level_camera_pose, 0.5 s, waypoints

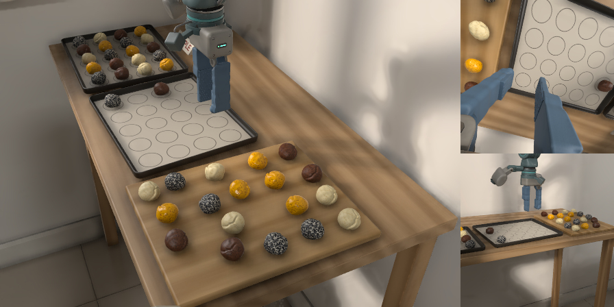R -43 467 819, -1 100 0, -49 0 87, 43. Camera 555, 0 59 80, 100 0 0
R489617455499600500451500587043

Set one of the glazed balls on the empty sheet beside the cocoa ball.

R516622415499600500452500587043
